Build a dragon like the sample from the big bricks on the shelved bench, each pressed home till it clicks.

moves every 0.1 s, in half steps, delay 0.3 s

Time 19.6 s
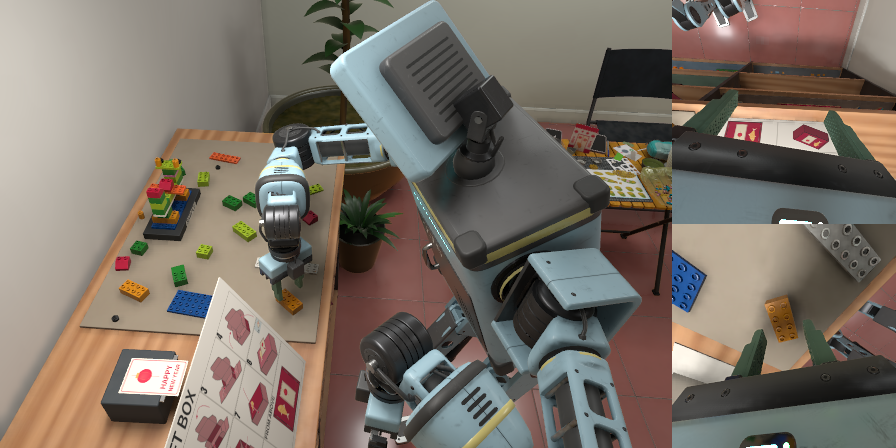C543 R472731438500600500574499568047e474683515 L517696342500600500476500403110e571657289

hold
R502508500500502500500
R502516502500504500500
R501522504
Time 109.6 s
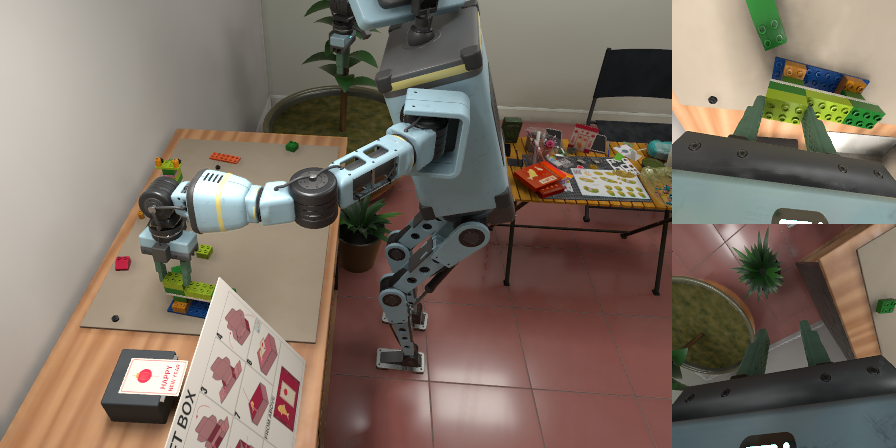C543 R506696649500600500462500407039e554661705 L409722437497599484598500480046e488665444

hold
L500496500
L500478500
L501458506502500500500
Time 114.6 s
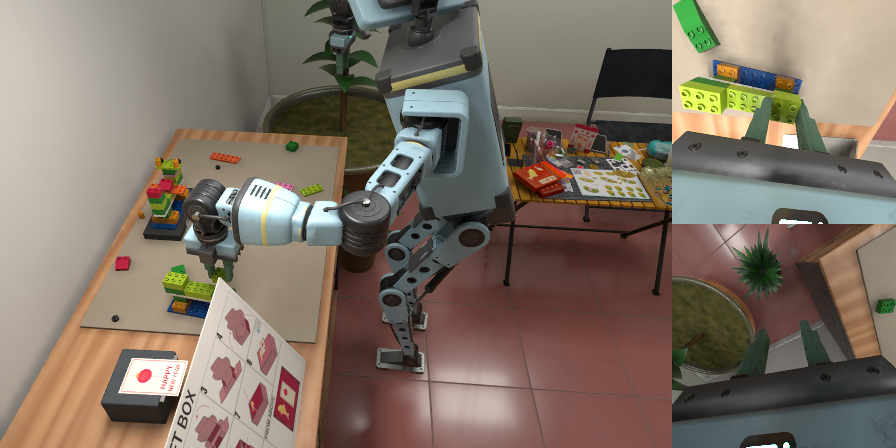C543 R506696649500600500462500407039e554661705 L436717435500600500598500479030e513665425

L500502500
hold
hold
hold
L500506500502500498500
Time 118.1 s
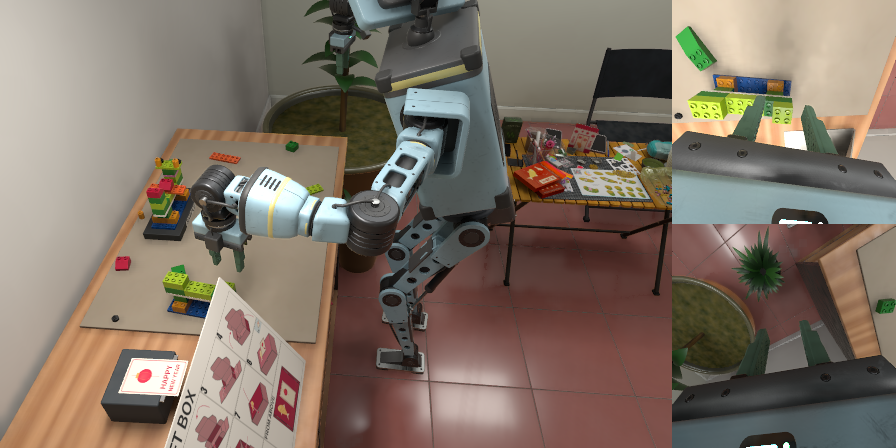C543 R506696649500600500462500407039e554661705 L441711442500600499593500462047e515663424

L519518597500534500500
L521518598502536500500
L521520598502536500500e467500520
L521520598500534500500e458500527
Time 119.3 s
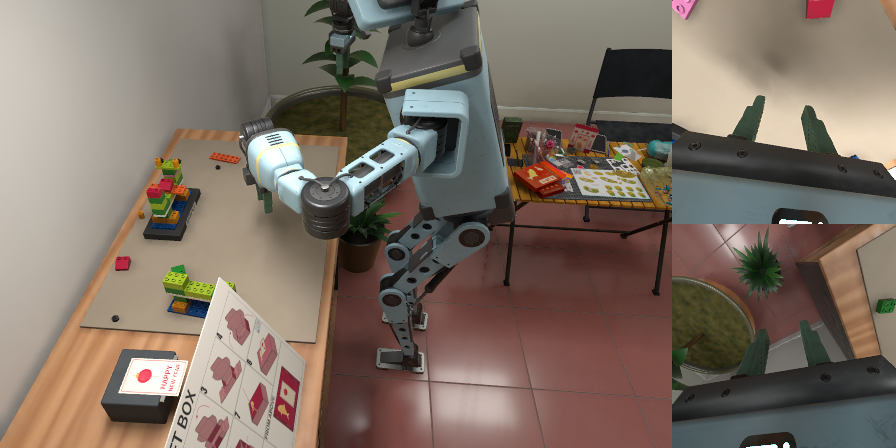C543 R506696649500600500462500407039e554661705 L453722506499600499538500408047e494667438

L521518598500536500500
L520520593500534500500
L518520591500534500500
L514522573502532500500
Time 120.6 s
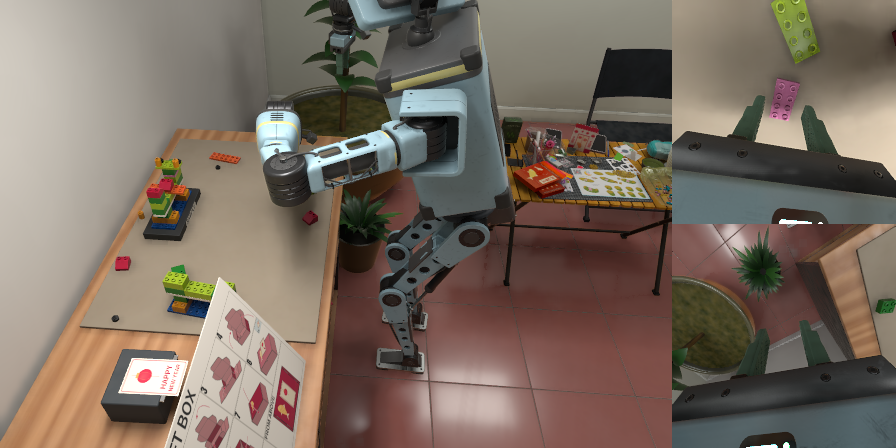C543 R506696649500600500462500407039e554661705 L462733547499600500481500402047e473674470

L500536500e502510502
L500530500
L500520500
L500510502
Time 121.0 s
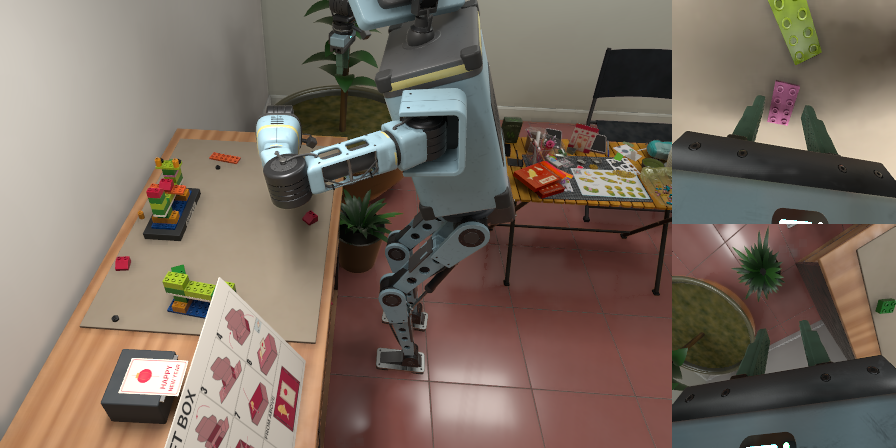C543 R506696649500600500462500407039e554661705 L461738546499600500481500402047e473675470

L500506500
hold
hold
L500500500500500500473
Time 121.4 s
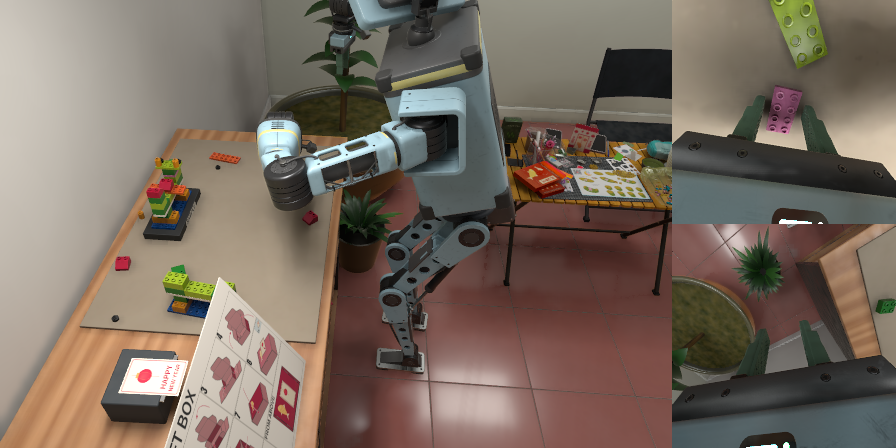C543 R506696649500600500462500407039e554661705 L461742546499600500481500402047e473677471

hold
hold
hold
L500496498
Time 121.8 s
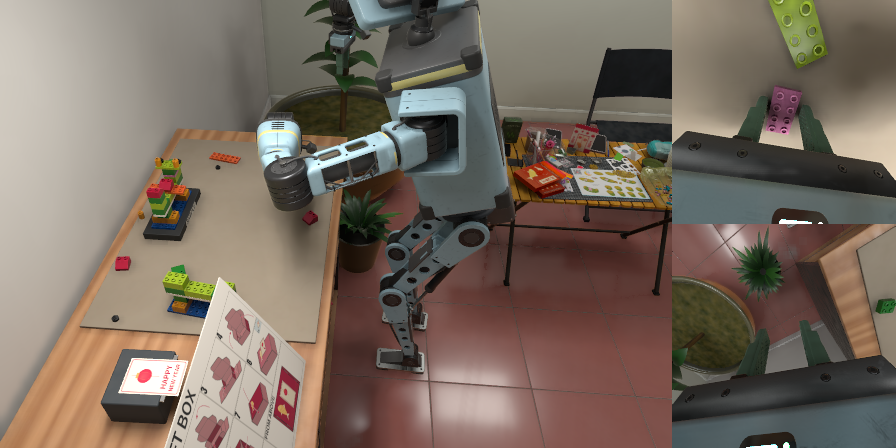C543 R506696649500600500462500407039e554661705 L461742546499600500481500402033e473677471

L497480492
L489462478
L474458450
L462466420
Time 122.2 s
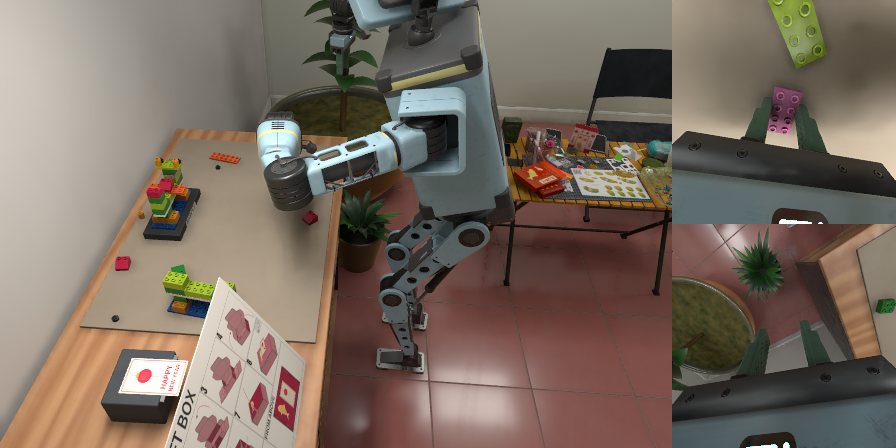C543 R506696649500600500462500407039e554661705 L461741546499600500481500402031e473677471

L454474405
L453476403e537476432
L453478403
L455478403
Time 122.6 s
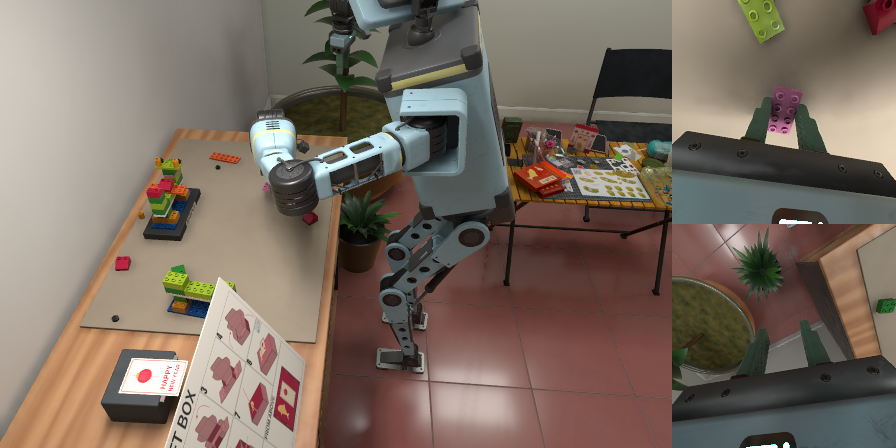C543 R506696649500600500462500407039e554661705 L455733533499600500481500402031e477673462

L453478403
L451478403
L453480403
L454480405e526486471
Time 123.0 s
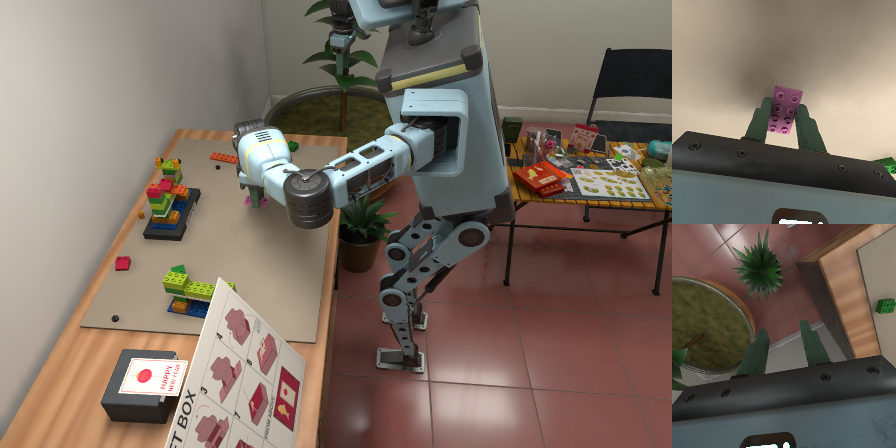C543 R506696649500600500462500407039e554661705 L445728512499600500481500402031e485669448

L453478403500502500500e524484475
L453478403
L453478403
L453480403
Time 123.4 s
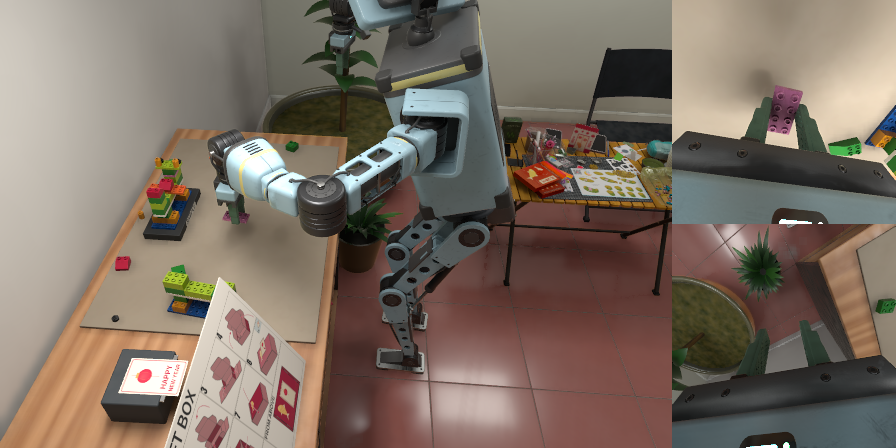C543 R506696649500600500462500407039e554661705 L435724491499600500481500402031e492667440

L453480403
L452478405
L452478405e490488511
L452480405498502502500e481486518
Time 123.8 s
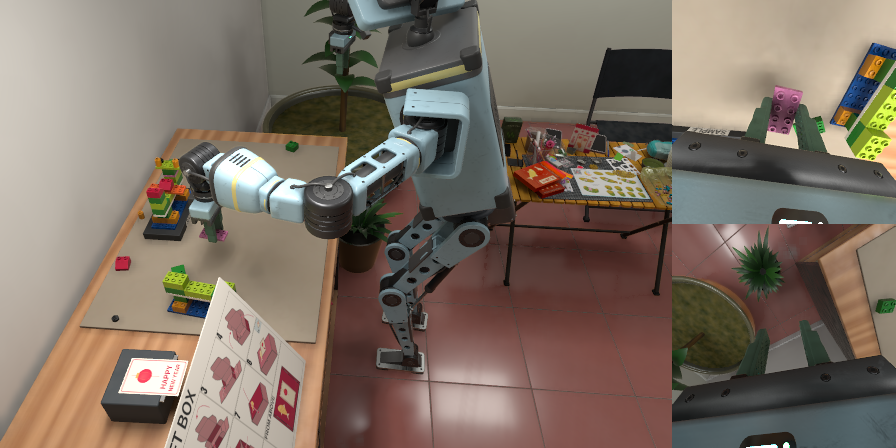C543 R506696649500600500462500407039e554661705 L424718467500600501480501402031e495665437

L454482407e474488525
L459488418
L468500439
L481514463
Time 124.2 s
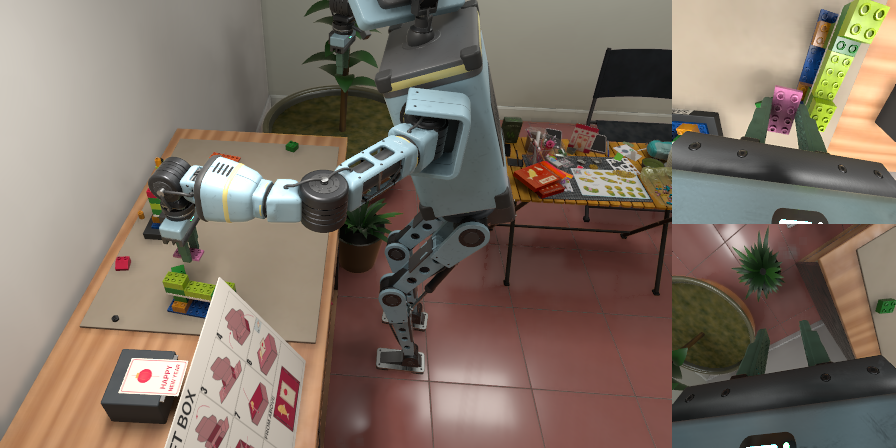C543 R506696649500600500462500407039e554661705 L415714449499600501479501402031e493663439

L490514485
hold
hold
hold
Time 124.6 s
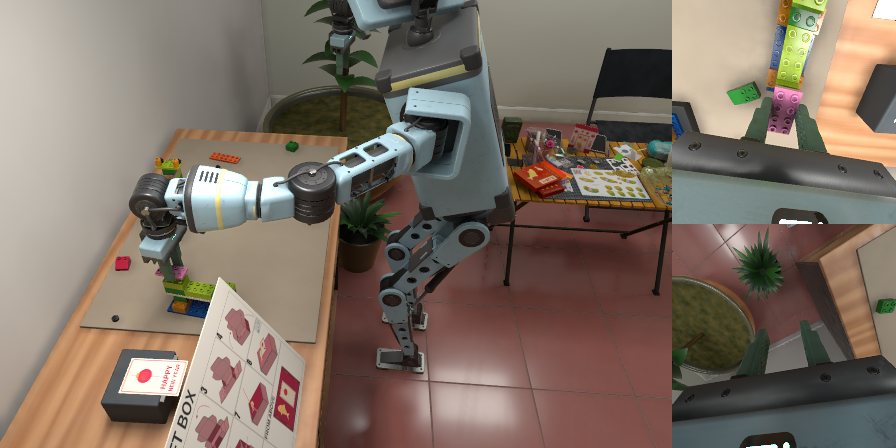C543 R506696649500600500462500407039e554661705 L410715437499600500479500402031e487663445

L497506504
L495512505500500498500
L495512505
L498510502
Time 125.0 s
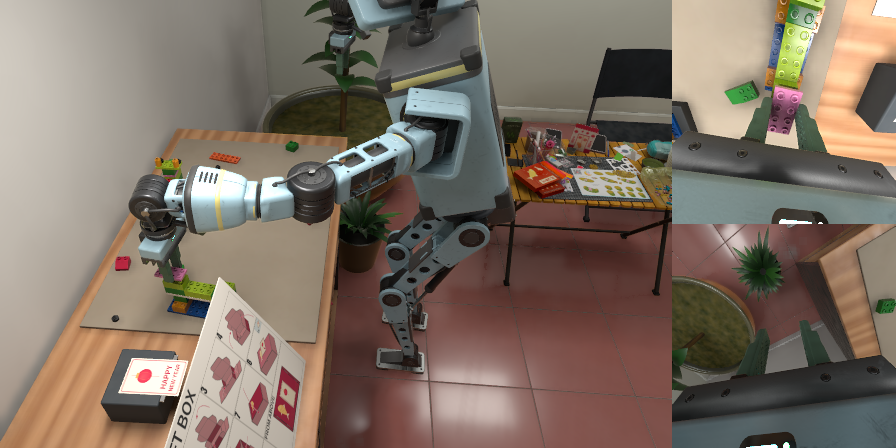C543 R506696649500600500462500407039e554661705 L409716437499600500479500402031e486663446

L500510500
L502510500
L502510500
L500516500
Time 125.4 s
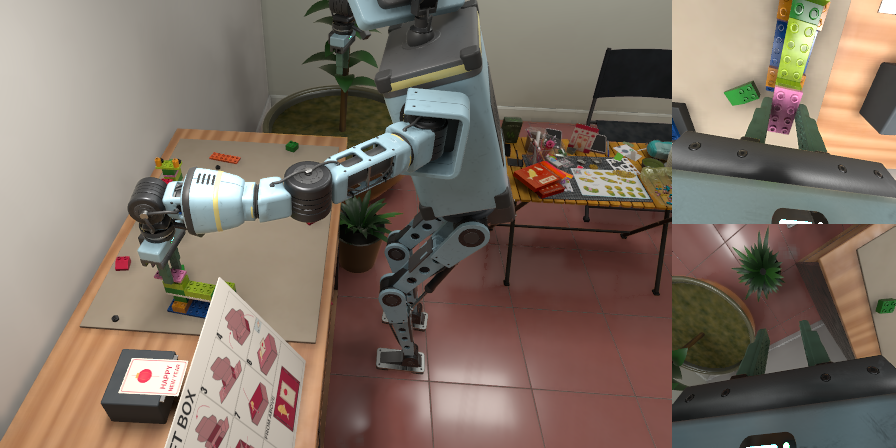C543 R506696649500600500462500407039e554661705 L408718438500600500479500402031e485664448

L500524500
L500532500
L500532500
hold
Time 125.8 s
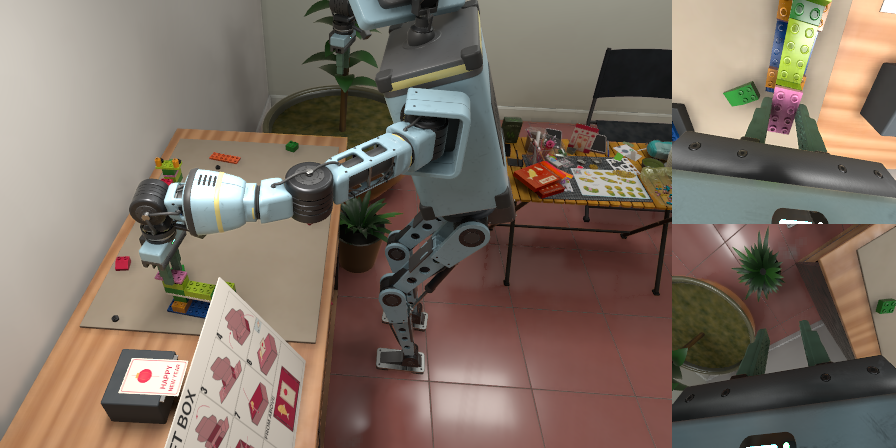C543 R506696649500600500462500407039e554661705 L409719438499600500479500402031e485665447

L500516500
L500504500
L500502500
hold
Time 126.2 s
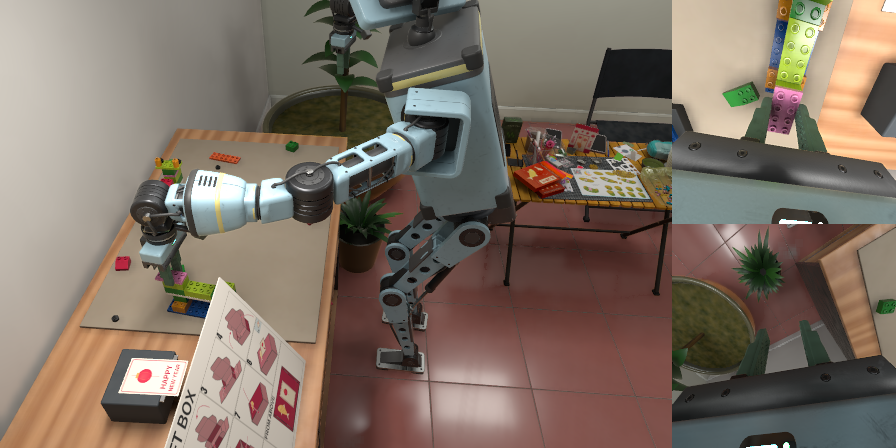C543 R506696649500600500462500407039e554661705 L409719438499600500479499402031e485665448

hold
L502502500502500500510
L502502500502500498509
hold
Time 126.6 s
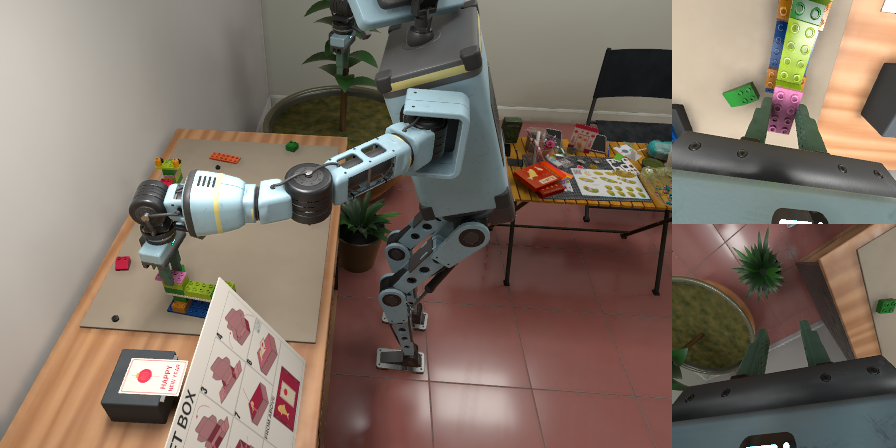C543 R506696649500600500462500407039e554661705 L408719438499600500479499402031e485665447

hold
L500496500
L500478500
L500458502500502500500
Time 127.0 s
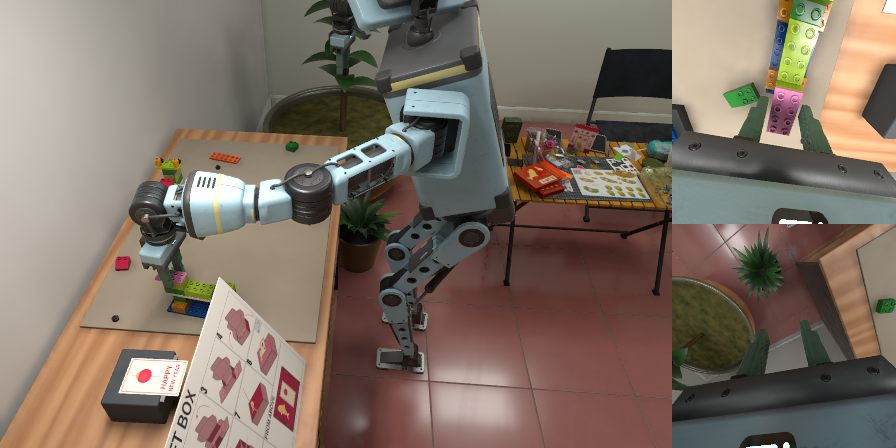C543 R506696649500600500462500407039e554661705 L409719438500600501479501402040e485665447

L497450508500514502500
L494456517500526500508
L492474529500532500500
L489492539498534500500
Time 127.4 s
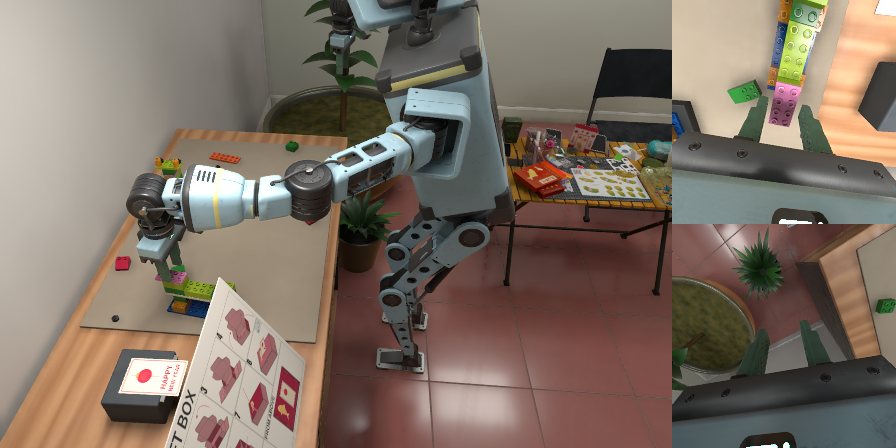C543 R506696649500600500462500407039e554661705 L409713438500600501478501403040e485663448

L488508543498534500500e490496513
L488518543500534500500
L489526537502534500500
L490534533502534500500
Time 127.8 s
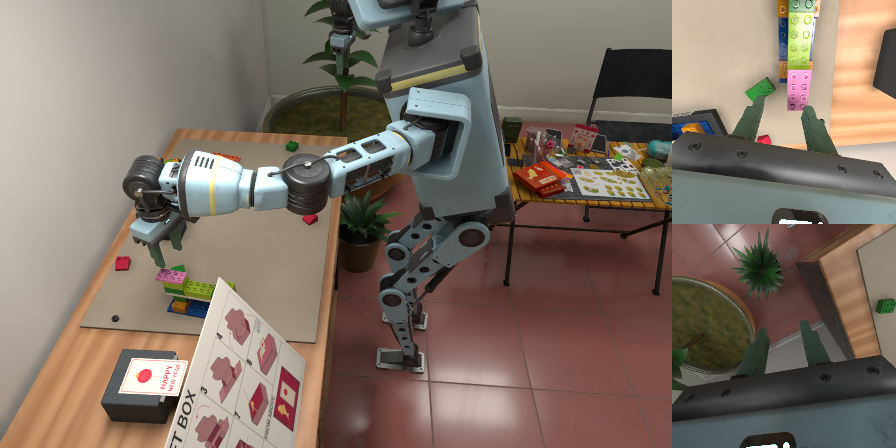C543 R506696649500600500462500407039e554661705 L407709445500600500455500411048e484661450

L492538529500534502500
L493540523500534502500
L496542518500534500500
L496546514500534500500
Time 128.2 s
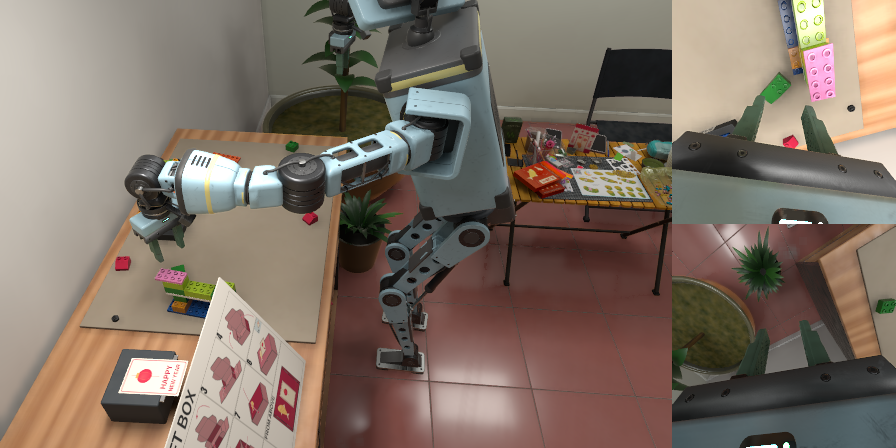C543 R506696649500600500462500407039e554661705 L404715453500600501434500425048e482662452

L497548508500532500500
L499546504500532500500
L499544504500530500500
L500538502502522500500
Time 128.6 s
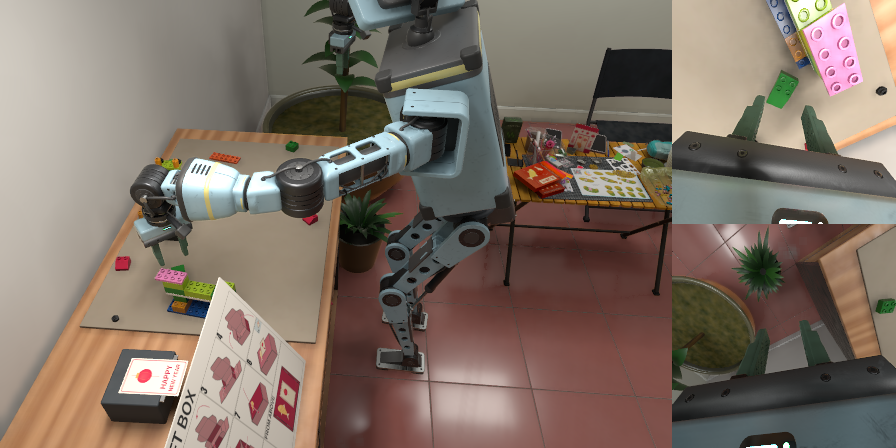C543 R506696649500600500462500407039e554661705 L403724456499600500417500445048e481667454

L500522502502512500500
L500508500
L500500500
hold
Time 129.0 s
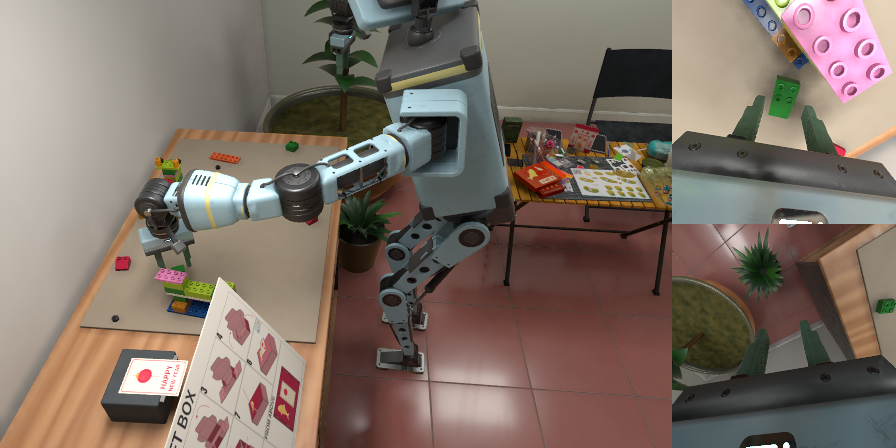C543 R506696649500600500462500407039e554661705 L403733457500600501408500462048e480672455

L500500500
L499508504498500500500
L499516506496502499500
L499522506498502500500
L500522502
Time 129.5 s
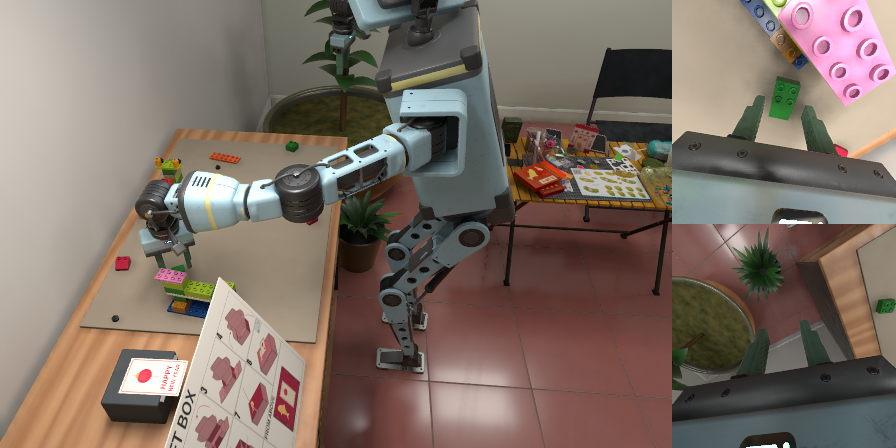C543 R506696649500600500462500407039e554661705 L403734457500600501407500462048e480672455

L500520500
L500516500
L498510500
L498506500
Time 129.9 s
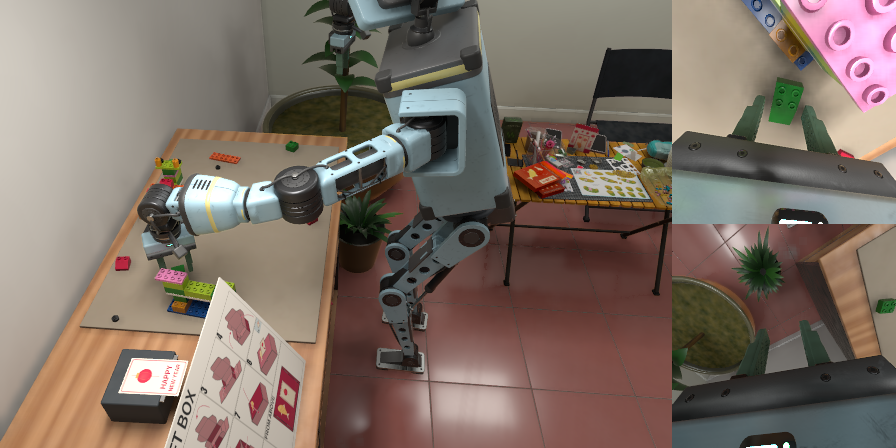C543 R506696649500600500462500407039e554661705 L403738458500600500407500463048e480673456

hold
hold
L502500500500500500473
hold
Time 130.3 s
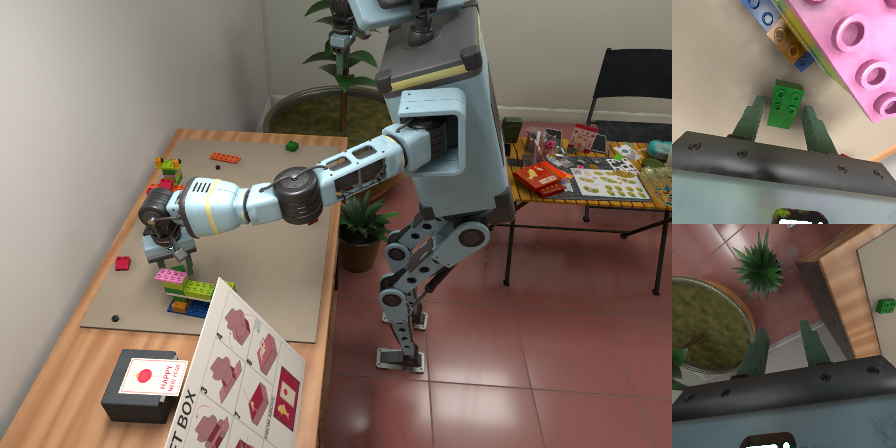C543 R506696649500600500462500407039e554661705 L403740458500600500407500463048e479675457

hold
hold
L500496500
L500478498
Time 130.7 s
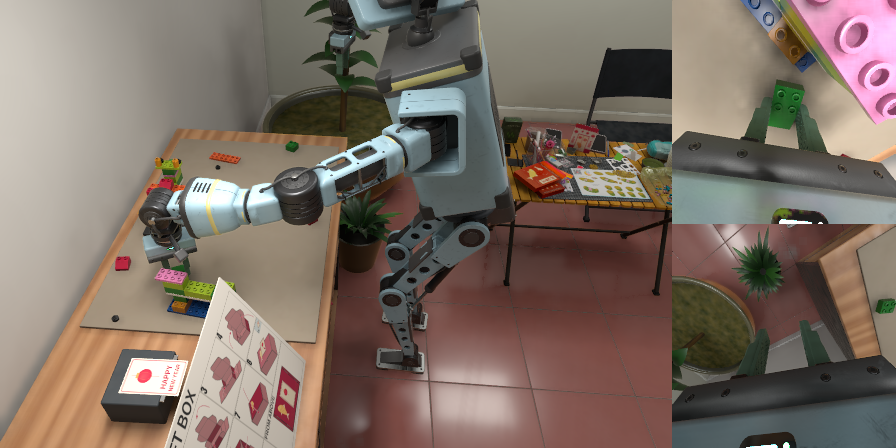C543 R506696649500600500462500407039e554661705 L403740458500600500407500463031e479675457

L498458498500498500500e501474494
L498448500500486500500
L500448502500474500500
L502452500500468500500
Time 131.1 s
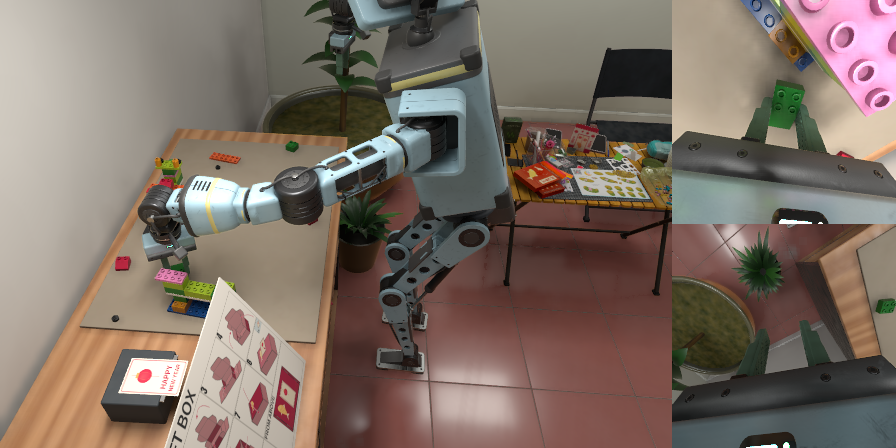C543 R506696649500600500462500407039e554661705 L403737458500600500407500463030e480674456

L503452496500466500500
L501454494500466500500
L501454492500466500500
L504454486500466500500
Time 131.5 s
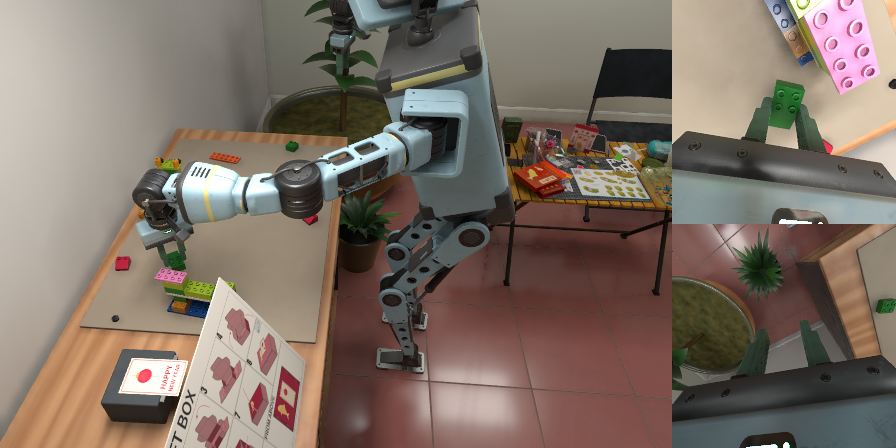C543 R506696649500600500462500407039e554661705 L403726458499600500416500446030e480668455

L505456480500466500500
L506464473500466500500
L507470465500466500500
L510478459500466500500
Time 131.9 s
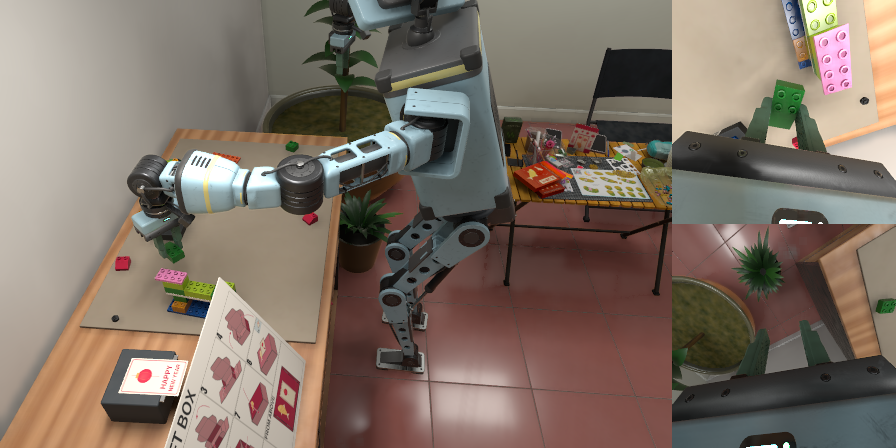C543 R506696649500600500462500407039e554661705 L404716455499600500433499426030e481664453

L510486457500466500500
L510494455500466500500
L510500455500466500500e510492489
L509510463500470500500
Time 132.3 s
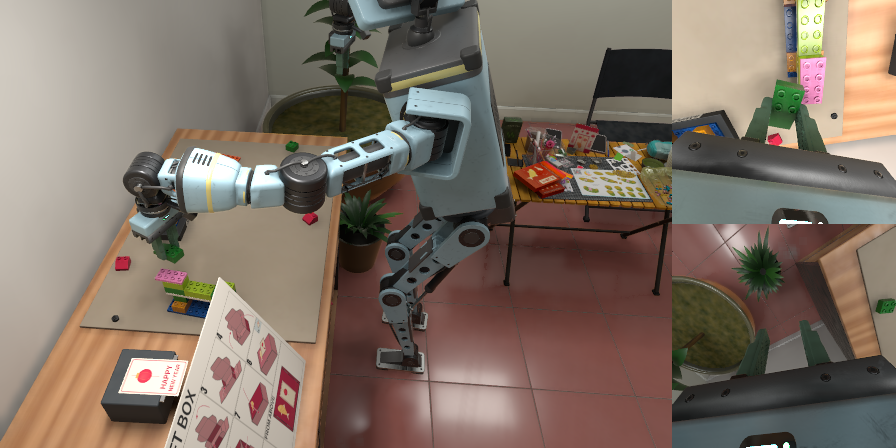C543 R506696649500600500462500407039e554661705 L405710448499600500454499411030e482662451

L508516473500478500500
L504514486500488500500
hold
hold
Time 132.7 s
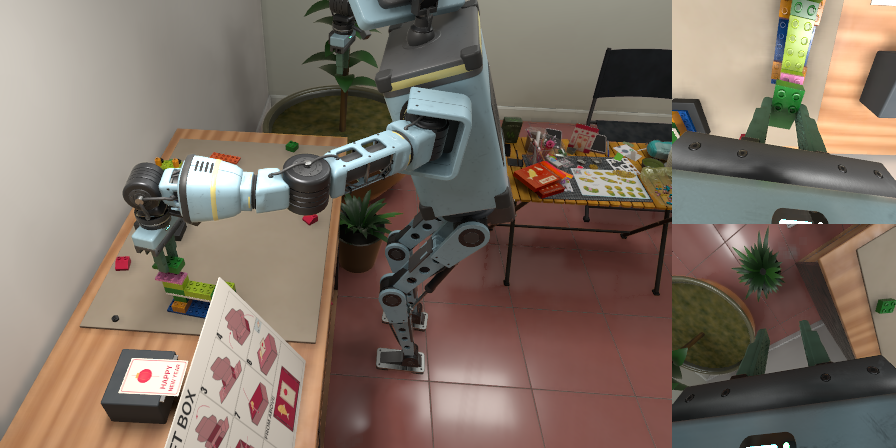C543 R506696649500600500462500407039e554661705 L407711439499600500476500403030e484661449

L498506502
L498512502
L498514500
L500512500
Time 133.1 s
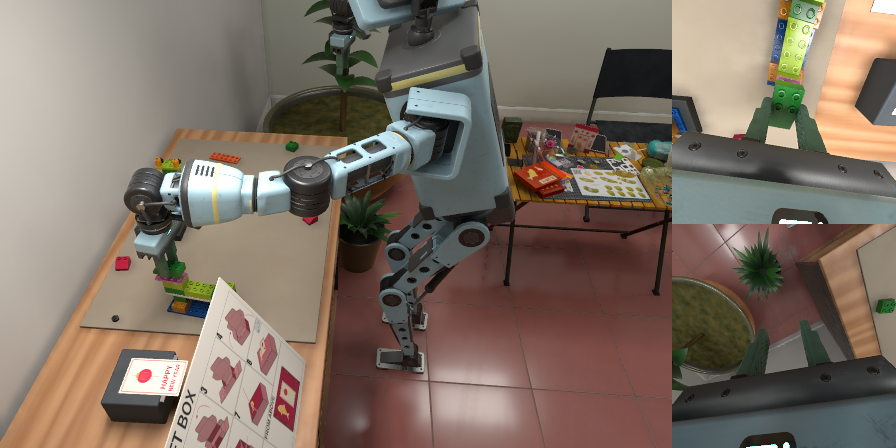C543 R506696649500600500462500407039e554661705 L408712438499600500479500402030e484661448

L500510500
L500508500
L500510500
L500516500
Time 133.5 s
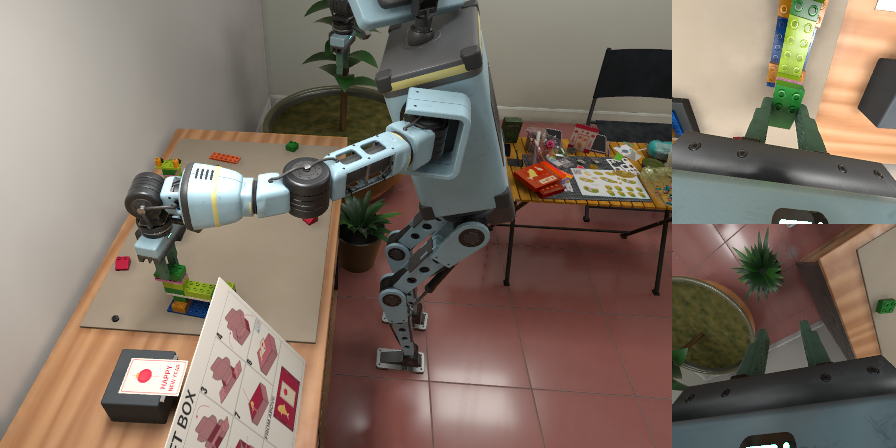C543 R506696649500600500462500407039e554661705 L407715438499600500479500402030e484663449

L500528500
L500538500500500498500
L500536500
L500532500
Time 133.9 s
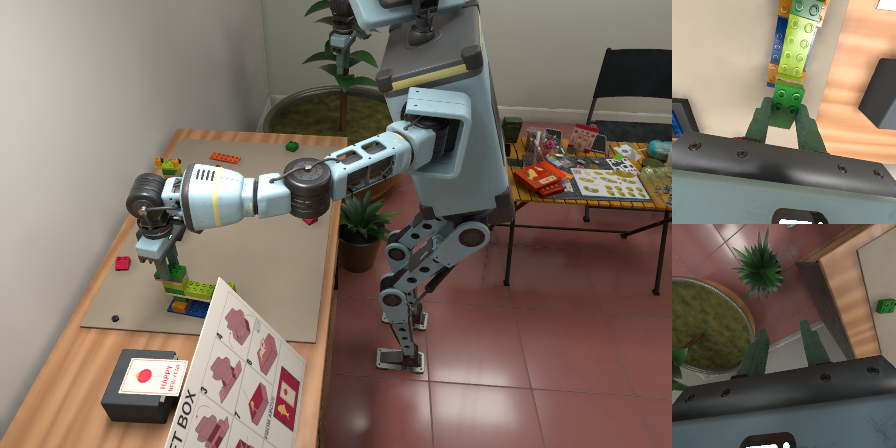C543 R506696649500600500462500407039e554661705 L407715438498600500479499402030e484663449

L500520500
L500506500
L500502500
hold
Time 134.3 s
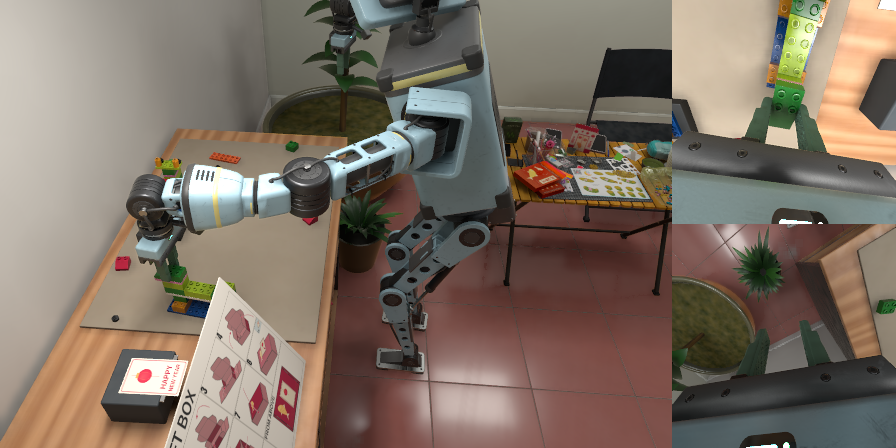C543 R506696649500600500462500407039e554661705 L407716438499600500479499402030e484664450

hold
hold
L500502500500500500510
L500502500500500500509
hold
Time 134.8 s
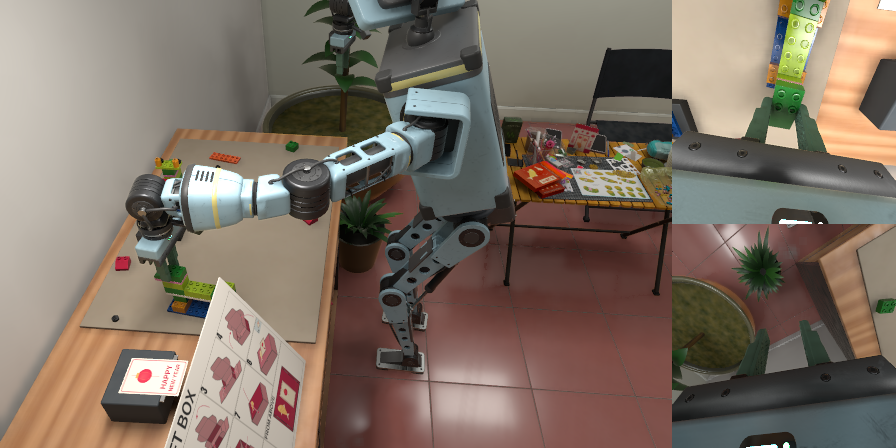C543 R506696649500600500462500407039e554661705 L407716438499600500479499402030e484664449

hold
L500496500
L500476502
L503454506500498500508
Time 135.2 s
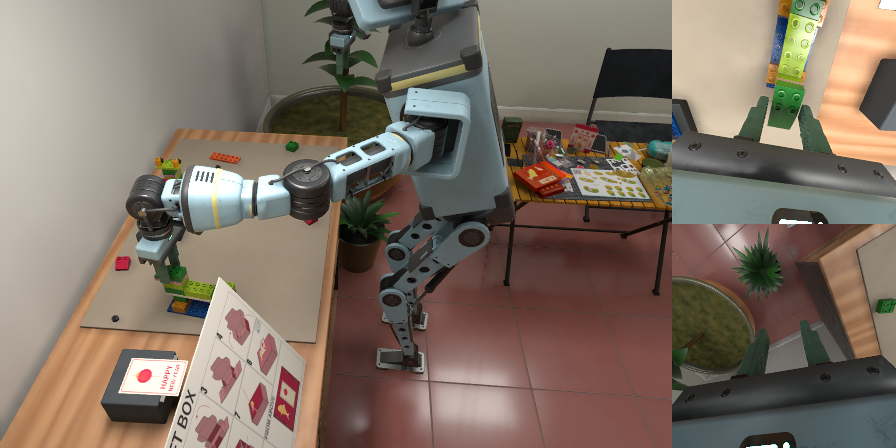C543 R506696649500600500462500407039e554661705 L407716438499600500479499402039e484664449

L519448527500494500500
L536452549500488500500
L551474569500486500500e543490451
L559500583502484500500
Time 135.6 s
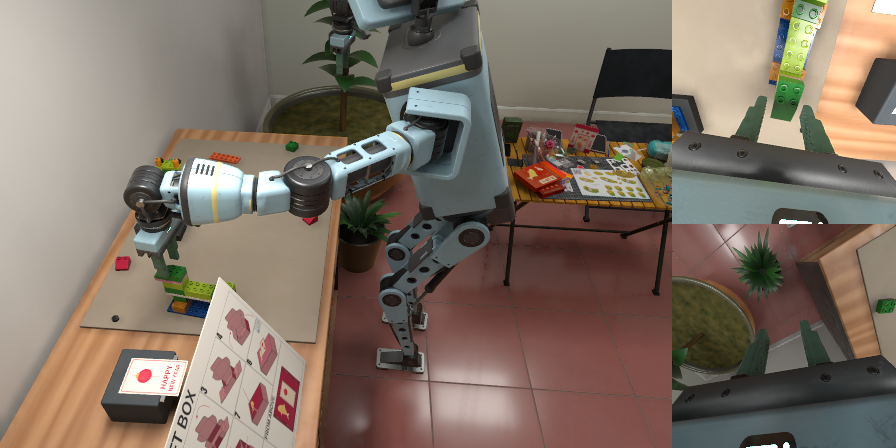C543 R506696649500600500462500407039e554661705 L408710439499600500481499402048e484662448

L565518589502484498500
L564522591500484498500
L564526591500484498500
L566526592502484498500
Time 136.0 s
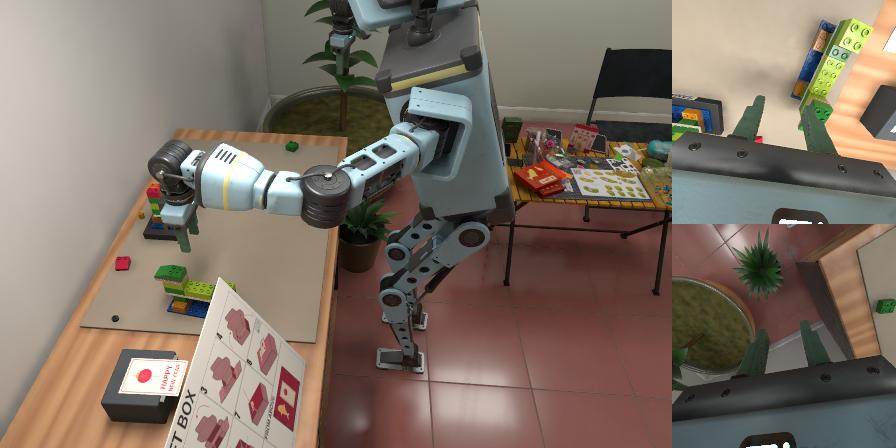C543 R506696649500600500462500407039e554661705 L419706455498600500491499400047e493660439

L566526592502484498500e509502493
L564526591502484500500
L564524591502482500500
L564526591500482498500
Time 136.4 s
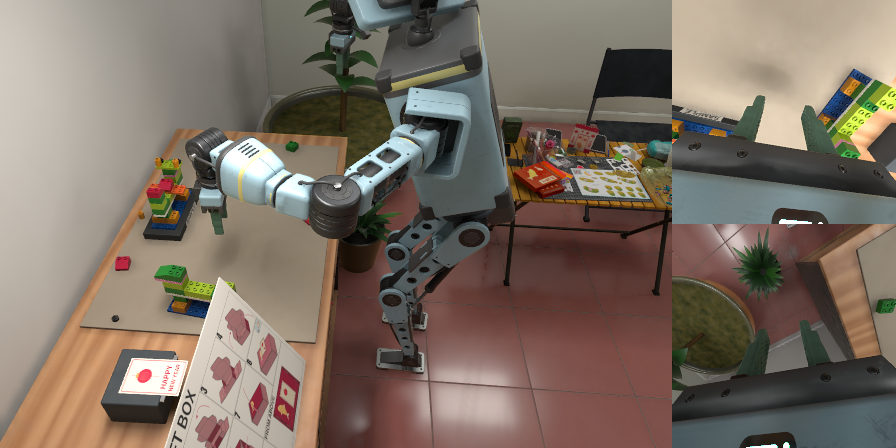C543 R506696649500600500462500407039e554661705 L433711474499600499503499400047e498663434

L562526591500484498500
L563526589502486498500
L563524589502484498500e470504526
L564524591500484500500e463502533
